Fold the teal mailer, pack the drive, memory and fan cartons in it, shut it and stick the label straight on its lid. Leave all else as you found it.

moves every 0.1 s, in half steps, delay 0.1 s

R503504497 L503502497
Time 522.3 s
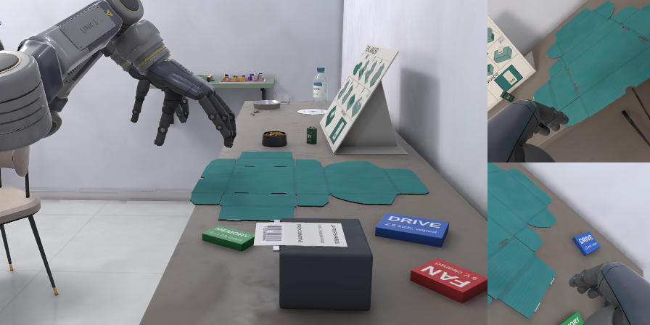C515 R477545465501600500600499498096t515488623i521606624m504606625r487607622l472604602e436520392 L446553560500600501400500502096t515512623i521394624m504394625r487393622l472396602e370555577

R503498499 L503496499
R504486500e501476498 L503484499e481486499
R504470501e501458498 L503470499e481470499
R502456501e500450500 L503458497e484460502
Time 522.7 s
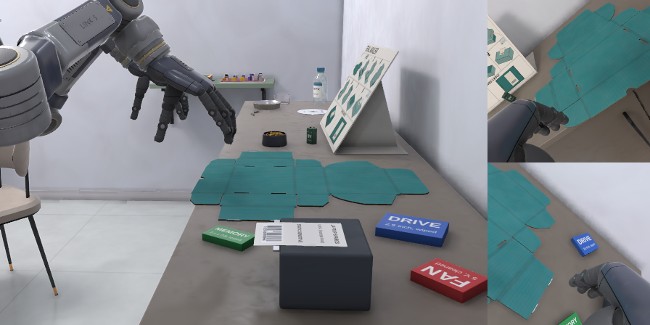C515 R477543465501600500600499498096t515488623i521606624m504606625r487607622l472604602e436519392 L446550560500600501400500502096t515512623i521394624m504394625r487393622l472396602e370553578

R503458499e500454500 L503458497e484460502
R505462498e501454498 L504460500e483462500
R504464500e501452498 L504462500e481464499
R504466500e499454497 L503466497e479466498
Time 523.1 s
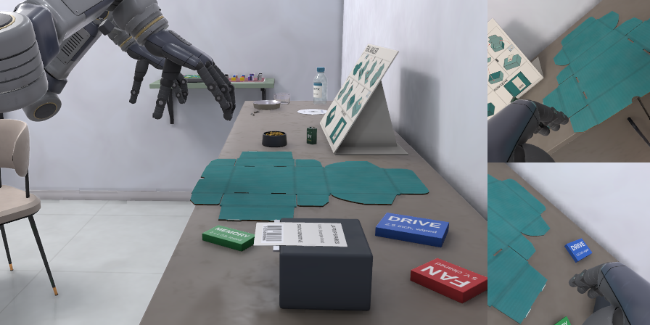C515 R477533465501600500600499498096t515488623i521606624m504606625r487607622l472604602e436509392 L446540560500600501400500502096t515512623i521394624m504394625r487393622l472396602e370544578

R503466499e499456497 L503466497e479468498
R503468499e499456497 L503466499e480468496
R504472500e500458496 L503472499e476472495
R504486500e500470496 L505486498e473482492
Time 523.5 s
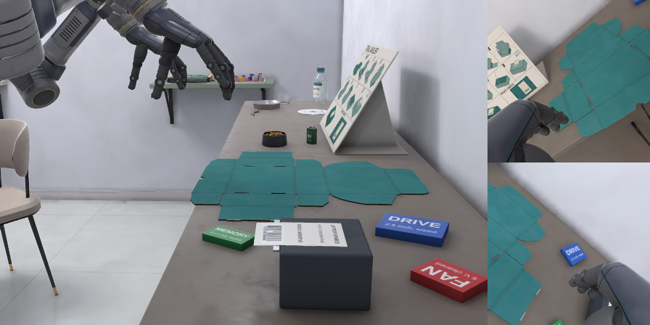C515 R477524465501600500600499498096t515488623i521606624m504606625r487607622l472604602e436501392 L445532560500600501400500502096t515512623i521394624m504394625r487393622l472396602e370535578

hold
hold
hold
L503500499
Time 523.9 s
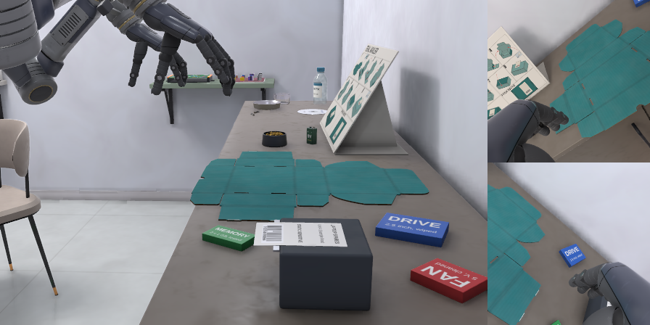C515 R477524465501600500600499498096t515488623i521606624m504606625r487607622l472604602e436498392 L446531560500600501400500502096t515512623i521394624m504394625r487393622l472396602e370533577

hold
L503500499m500502500
Li498500500m500519499r500511501l500502501
Li496500500m500544485r500542494l502524507
Li495500500m502554462r502563467l506554496
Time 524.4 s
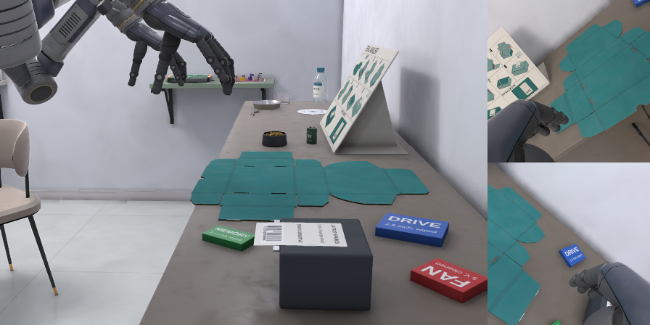C515 R477523465501600500600499498096t515488623i521606624m504606625r487607622l472604602e436498392 L446531560500600501400500502096t515512623i521394624m504400625r488396622l472396603e370533577

Lm502539457r503549448l507560468
Li498500500m502516471l504536455
Ll501509466
Lm500501494l500499488
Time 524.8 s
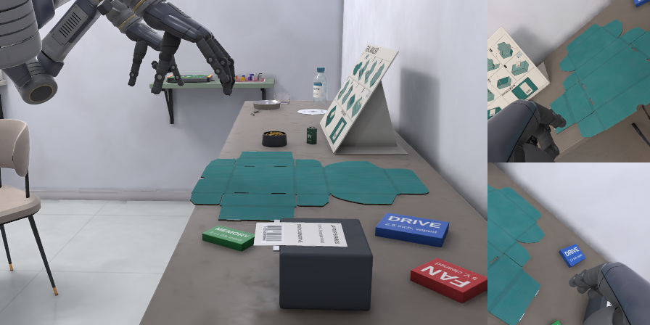C515 R477523465501600500600499498096t515488623i521606624m504606625r487607622l472604602e436498392 L446531560500600501400500502071t515512623i516396624m506456581r490461574l479462576e370533577

Lm500500495r500499495l501500495
Rm500498500 Ll501499497
Ri498500500m500481499r500489501l500498501 Ll500499497
Ri496500500m500456485r500458494l502476507
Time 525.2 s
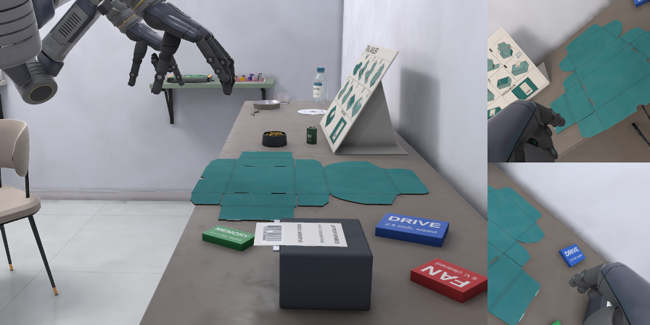C515 R477523465501600500600499498096t515488623i521606624m504606625r487607622l472604602e436498392 L446531560500600501400500502072t515512623i515394624m506457574r490460567l479461561e370533577

Ri495500500m502446462r502437467l506446496
Rm502461457r503452448l507440467
Ri498500500m502484471l505464455
Rr501497481l501491466
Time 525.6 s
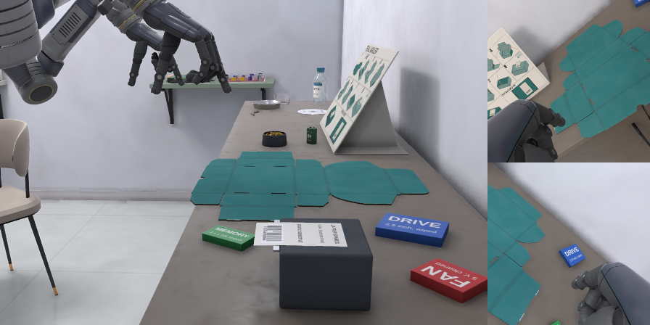C515 R477523465501600500600499498073t515488623i516604624m506547590r489542589l477547596e436498392 L446531560500600501400500502072t515512623i515394624m506457574r490460566l478461560e370533577

Rm500499494r500500496l500501485
Rt500501500i500499500m500500495r500501495
R498510495500498500500t500509501i500491501r500501496 L511506483500506500500
R488522487500494500500t500514501i500488501 L521514459500516500500
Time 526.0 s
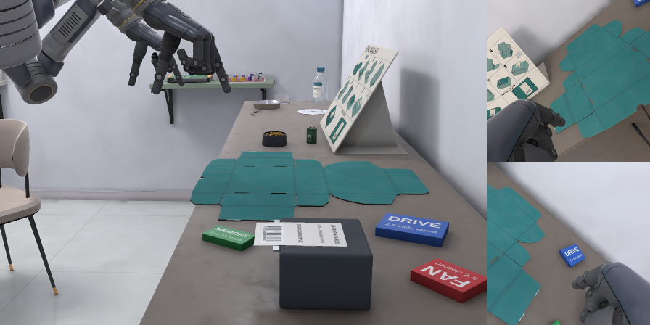C515 R477523465501600500600499498071t515488623i515605624m506543576r490540569l479539561e436498392 L446531560500600501400500502072t515512623i515394624m506457574r490460566l478461560e370533577

R477534478501488498500t500514499i500485495 L532524431501526503500
R469544470501486498500t500512493i500486489 L543530409501532503500
R465548469503484499500t500513485i500487484 L548534401500536500500
R465548469503484499500t501510485i500496492e470528445 L546534400500538500500e530508488
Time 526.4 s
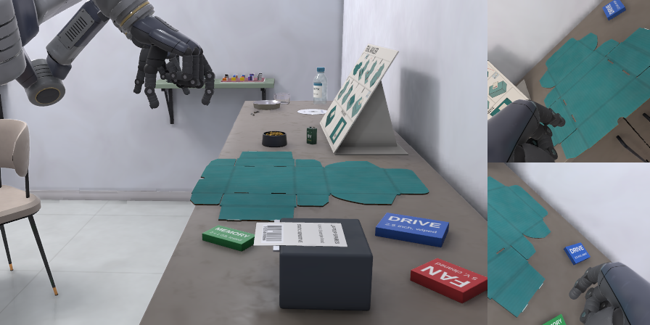C515 R471530461502600500600498505043t515506622i515585619m506543574r490540566l479538560e433504385 L452535547499600502402499520072t515512623i515394624m506457574r490460566l478461560e377534576

R464548471501484498500t500504491i500497494e468524446 L545534402499538502500e537502489
R464548471501484498500t499501498i500499500l500501499e464526449 L545534402497538501500e539502483
R464550471501484498500t500505500i501494499m500500498r500500498l500501498e458528449 L545534402498538499500e542502480
R465550469501484498500t500502500i500499500m501500500r500500499l500500499e454528447 L545534402500536500500
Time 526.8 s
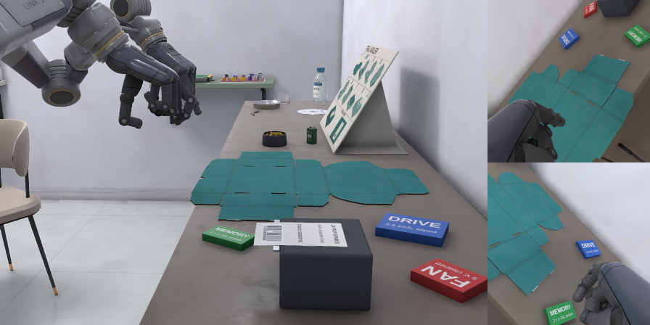C515 R463540454504600501598496518031t516515608i516578609m506543574r490540566l479539560e425511373 L461543525499600502412498548072t515512623i515394624m506457574r490460566l478461560e390534572

R465550469501484498500t501505499i501496498m500500498r500500498l501500498e449528450 L546534400500536500500
R464548471501484498500t500498498i500503498m500500501r500500501l501500501e445526450 L548534401500538500500
R464548471501484498500l500500501e440524450 L547534403500538500500
R464548471501484498500e434522450 L545536402497538501500
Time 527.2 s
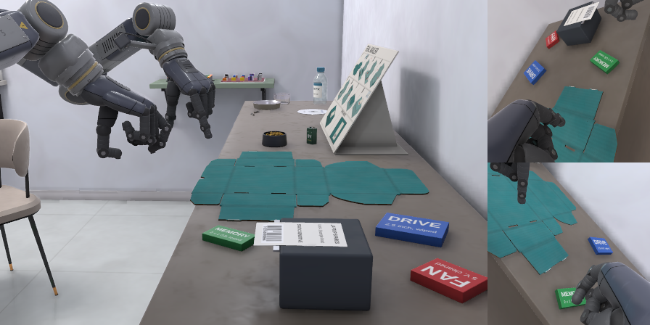C515 R454550447506600502595494530025t516519607i516575608m506543573r490540565l479539558e414518362 L471550503499600503429497571072t515512623i515394624m506457574r490460566l478461560e405532564

R467544474501486498500t500499500e435516457 L541532413497534501500
R474536479501490498500e445510465 L536524430500526500500
R485524488500494500500e462506476 L524516456500516500500
R495510496500496500500 L513510484
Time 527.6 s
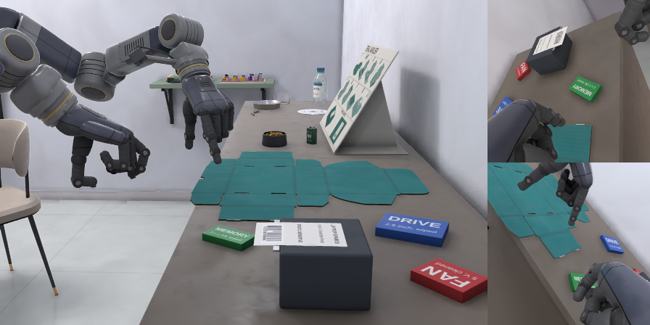C515 R446559442508600504592491539029t516516607i516578607m506543574r490540566l478539559e401522354 L479556484498600503449497586072t515512623i515394624m506457574r490460566l478461560e418529553

R502504501 L507504498498502499500
hold
hold
hold
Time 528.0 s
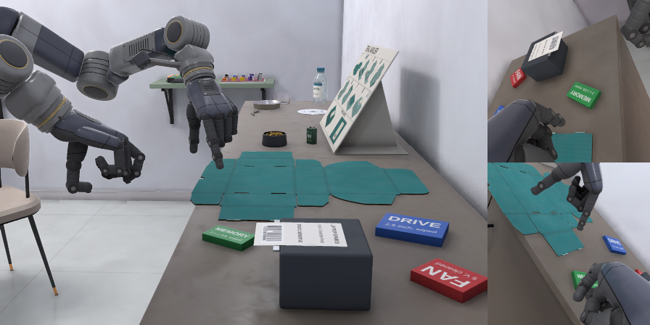C515 R445560441508600504591491541029t516516607i516578607m506543574r490540566l478539559e400522353 L480557482499600502452497588072t515512623i515394624m506457574r490460566l478461560e419529552

R504504500
R507506498
R507508498
hold
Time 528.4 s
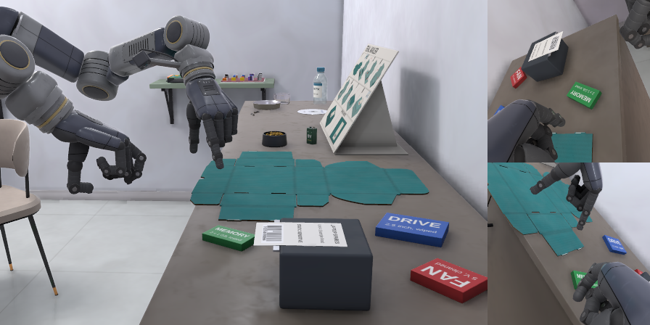C515 R446560441508600504591491540029t516516607i516578607m506543574r490540566l478539559e400522353 L480557481499600502452497588072t515512623i515394624m506457574r490460566l478461560e419529552

R504504500
hold
hold
B501503500
B504511499
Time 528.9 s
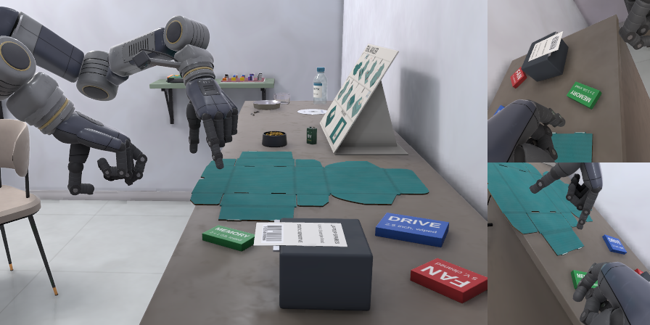C515 R446561441508600504591491540029t516516607i516578607m506543574r490540566l478539559e399522353 L480557482499600502452497588072t515512623i515394624m506457574r490460566l478461560e419529552

L506504502500500500500 B508522498
B511532497
B514541496
B517549495
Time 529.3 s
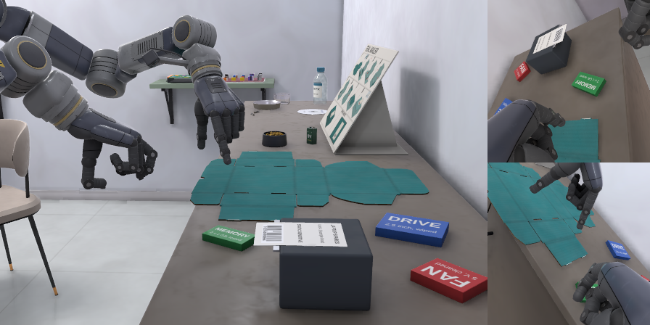C515 R450561450508600504591491540029t516516607i516578607m506543574r490540566l478539559e402522361 L484557491499600503453497588072t515512623i515394624m506457574r490460566l478461560e423529560

B520554494
B521558494
B521560494
B521560494
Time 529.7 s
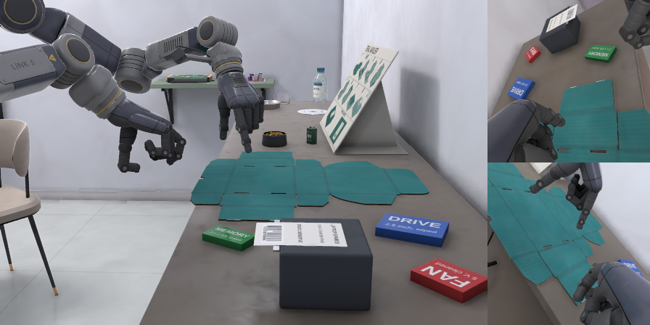C515 R459561473508600504592491538029t516516607i516578607m506543574r490540566l478539559e409522383 L494557513499600503454497589072t515512623i515394624m506457574r490460566l478461560e433529582

B521559494
B520555494
B517550495
B517542496
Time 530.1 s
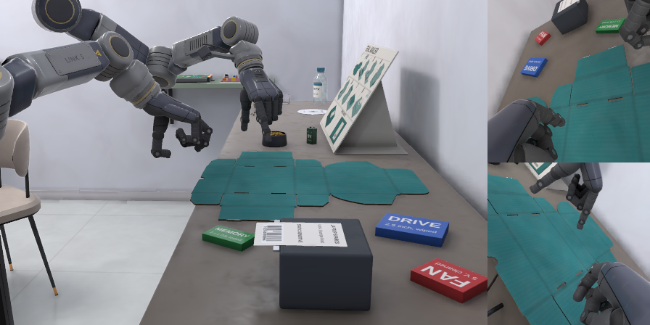C515 R469561497508600503593492537029t516516607i516578607m506543574r490540566l478539559e417522408 L505557536499600502456497590072t515512623i515394624m506457574r490460566l478461560e445529606

B517533497
B513523498
B506514498
hold
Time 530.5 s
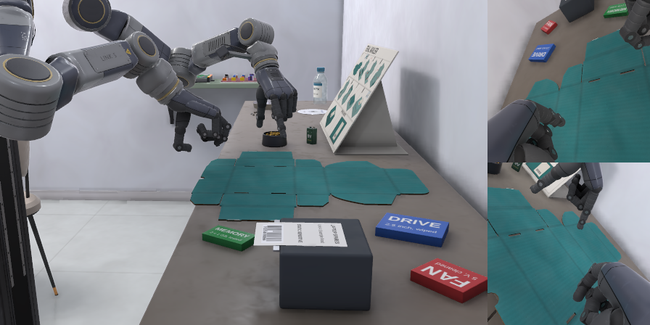C515 R477561509507600503593492536029t516516607i516578607m506543574r490540566l478539559e422523422 L514558548498600502457497590072t515512623i515394624m506457574r490460566l478461560e452530622

hold
hold
hold
hold
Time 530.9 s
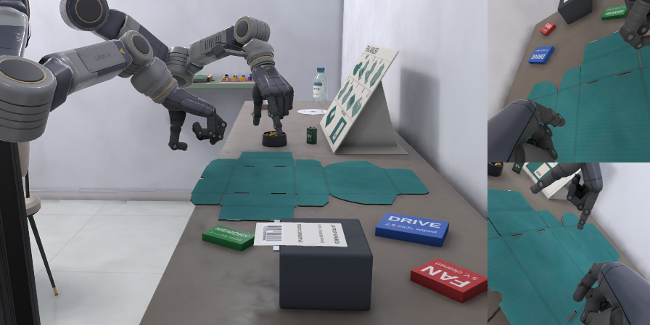C515 R474561509508600504593491536029t516516607i516578607m506543574r490540566l478539559e422523423 L511556547499600503457497590072t515512623i515394624m506457574r490460566l478461560e452530623

hold
hold
hold
hold
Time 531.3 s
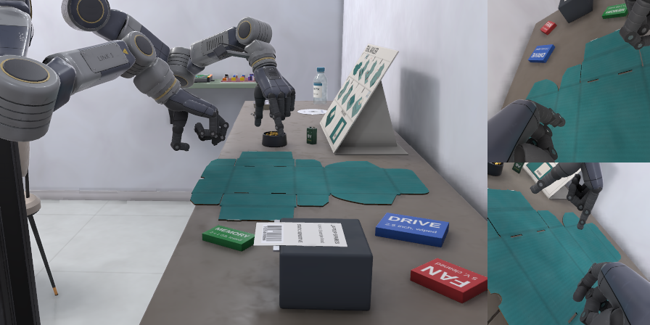C515 R475561509508600503593491536029t516516607i516578607m506543574r490540566l478539559e422523423 L512557548499600503457497590072t515512623i515394624m506457574r490460566l478461560e451530623

hold
R498520516 L507520483
R497536533 L515540467
R497542540 L516548459
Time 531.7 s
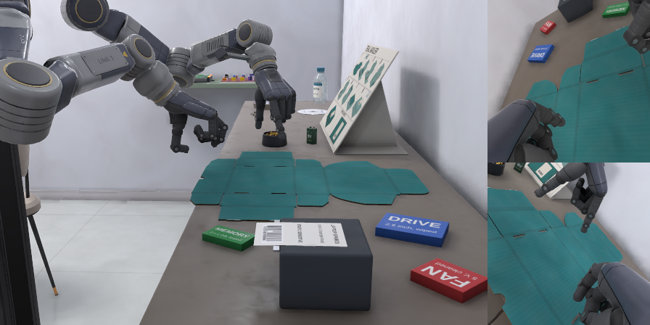C515 R475563512508600503593491536029t516516607i516578607m506543574r490540566l478539559e422524424 L513560545499600503457497590072t515512623i515394624m506457574r490460566l478461560e452530622

R498542538 L516546461
R495542539 L516544461
R494538536 L514542465
R496524522e514508519 L506526479
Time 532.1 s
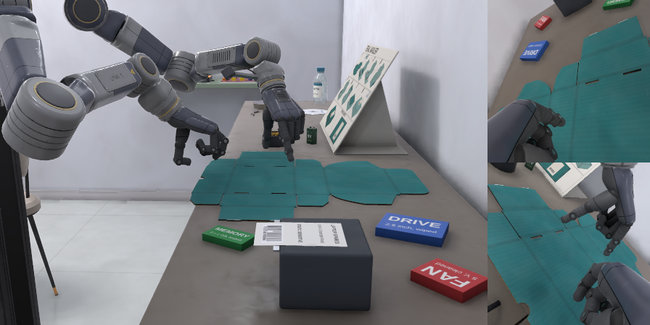C515 R475572520508600503593492536029t516516607i516578607m506543574r490540566l478539559e426531432 L517570537498600503457497590072t515512623i515394624m506457574r490460566l478461560e455532615

L500508494
hold
hold
hold
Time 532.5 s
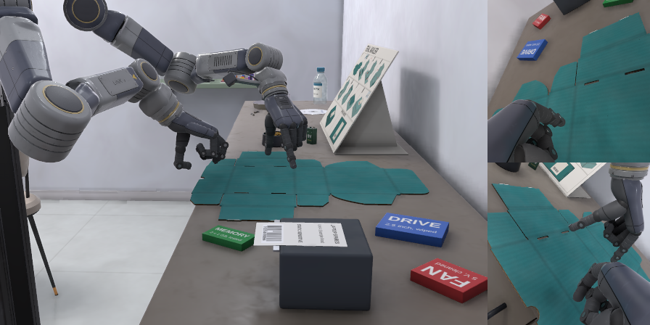C515 R475574522508600503593491536029t516516607i516578607m506543574r490540566l478539559e428533434 L518572535499600503457497590072t515512623i515394624m506457574r490460566l478461560e455533612

hold
R496500500
R493498502 L497502501
hold
hold
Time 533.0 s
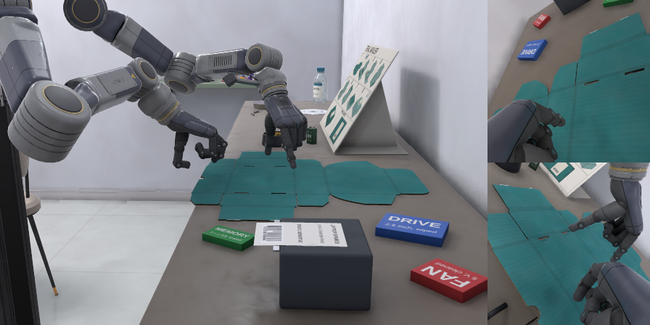C515 R474574522508600503593491536029t516516607i516578607m506543574r490540566l478539559e428533434 L517572535499600503457497590072t515512623i515394624m506457574r490460566l478461560e455533612

hold
R500508500 L498510499
R501514498 L498518499
R501518498498502499500 L498526499
R501520498 L498532499
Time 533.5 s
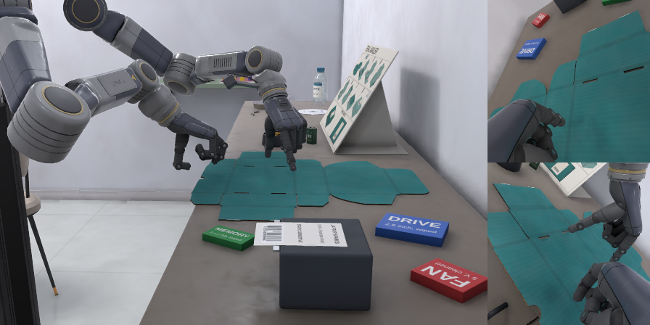C515 R474575522508600503593491536029t516516607i516578607m506543574r490540566l478539559e427533434 L517574535499600503457497590072t515512623i515394624m506457574r490460566l478461560e455534612

R502522501 L498536499e496506499
R503522499 L498534499498500499500e498504499
R501518498 L499528502
R501514498 L497530503
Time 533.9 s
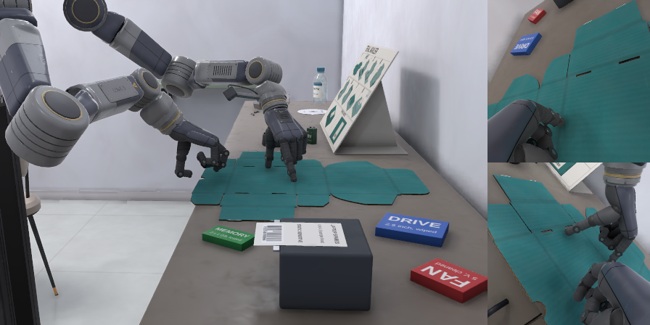C515 R475579522508600502593491535029t516516607i516578607m506543574r490540566l478539559e426535434 L518580534499600501457499590073t515512623i515393623m506457574r490460566l478461560e453535611

R503510499
L499530504i501502501
hold
Lt501498501
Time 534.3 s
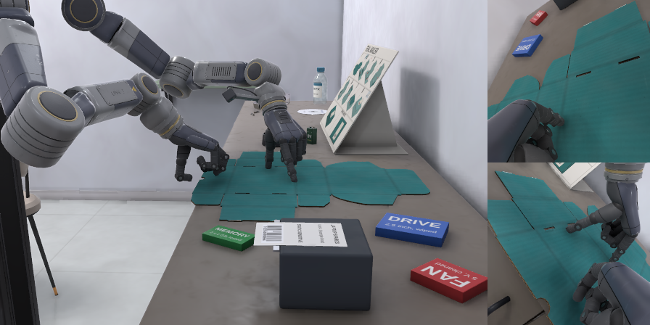C515 R475581521508600502593491535029t516516607i516578607m506543574r490540566l478539559e426535434 L518580534500600500457500590074t515514622i515393623m506457574r490460566l478461560e453536611

hold
Li501502501
R502502501 Lt500497501
Lt500496501
R502504501
hold
Lt500495502
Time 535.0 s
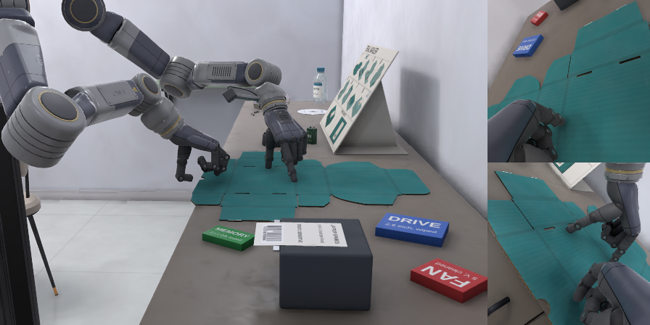C515 R475581522508600502593491535029t516516607i516578607m506543574r490540566l478539559e426535434 L518580534500600500457500590074t515514622i515394624m506457574r490460566l478461560e453536611

Li500503501
R503508497503500493500
R502516494508500480500 Lt500494502
R502520494512500470500
R504520495513500468500e436522488
